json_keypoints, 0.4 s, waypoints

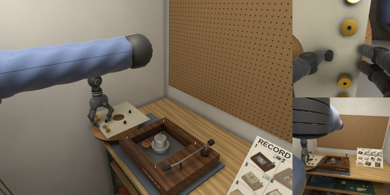R 697 -6 131, 1 0 -100, -96 27 -1, 54, tips 0 -38 176, 15 39 178, -15 39 179. Base. Camera 121 -862 796, 67 58 -47, 63 -77 -5
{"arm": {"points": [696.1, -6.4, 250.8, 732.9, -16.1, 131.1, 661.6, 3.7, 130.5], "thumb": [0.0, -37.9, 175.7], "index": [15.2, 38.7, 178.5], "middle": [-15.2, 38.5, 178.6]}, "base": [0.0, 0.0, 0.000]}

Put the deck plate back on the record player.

{"arm": {"points": [697.5, -28.9, 301.7, 725.3, -36.4, 181.5, 667.5, -20.5, 182.0], "thumb": [0.0, -0.1, 161.5], "index": [15.2, 5.7, 168.1], "middle": [-15.2, 5.2, 167.4]}, "base": [0.1, 0.1, 0.000]}
